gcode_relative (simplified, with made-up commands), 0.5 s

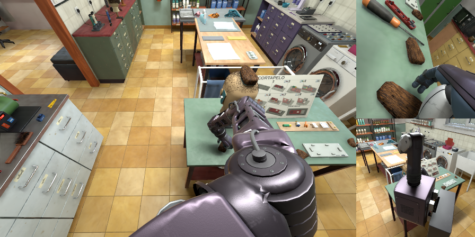R 253 -490 893, 0 1 -100, -88 -47 -1, 56, tips 13 5 104, 20 74 105, 5 73 105, -8 34 56, -18 33 50. Base. Head -35 53. Camera 112 -46 1650, 50 -34 -80, -57 -82 0

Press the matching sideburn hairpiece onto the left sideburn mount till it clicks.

G91 G1 X0.5 Y0.2 Z-15.6 A0.0 B0.0 C0.0 S52.3
M100 (thumb) 0.1 0.2 0.0
M100 (index) 0.0 -1.7 0.9
M100 (middle) 0.0 0.6 1.0
